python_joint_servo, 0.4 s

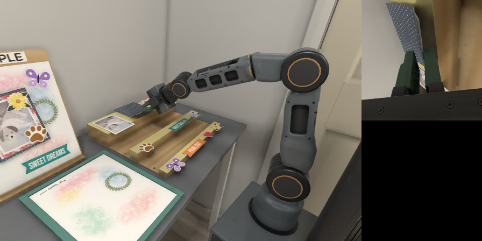R joints -14 4 112 -13 15 -75, 568 112 92, 76 13 -64, -63 -10 -77, 11. Torso joints 192. Base. Camera 6 596 416, 57 -69 -45, -74 -66 8
arm.servo_j([-0.238, 0.062, 1.947, -0.224, 0.262, -1.304])
arm.gripper.move(0.011)
torso.move(0.192)
base.move(0.000, 0.000, 0.000)

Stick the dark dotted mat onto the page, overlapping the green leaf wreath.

arm.servo_j([-0.240, 0.008, 1.917, -0.175, 0.344, -1.354])
arm.gripper.move(0.000)
